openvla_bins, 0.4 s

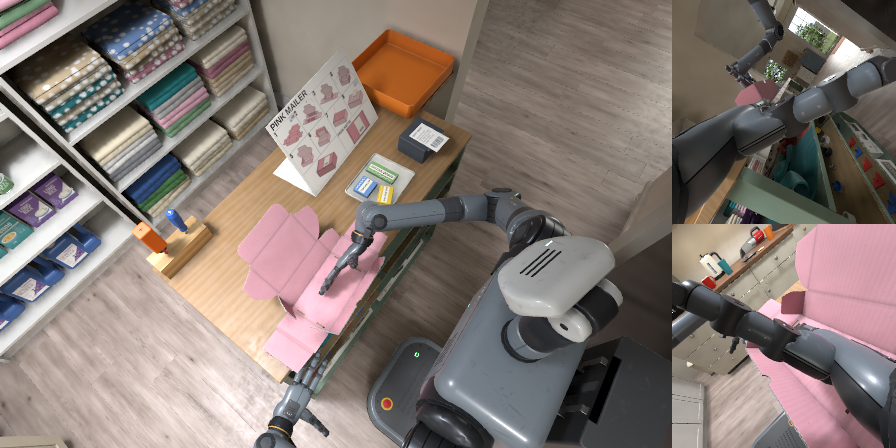R 56 189 1086, 31 95 3, -92 29 27, 96, tips 124 2 32, 33 142 97, 6 153 102, -22 144 97. L -94 459 1098, 1 -13 99, -51 85 12, 96, tips 124 -1 32, 33 -143 96, 6 -152 102, -22 -144 98. Base. Camera 1970, -6 -47 -88

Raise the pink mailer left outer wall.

128 128 128 128 128 128 255 128 128 128 128 128 128 128 128 128 128 128 128 100 102 119 117 130 151 255 128 128 128 128 128 128 128 128 128 128 126 125 128 128 128
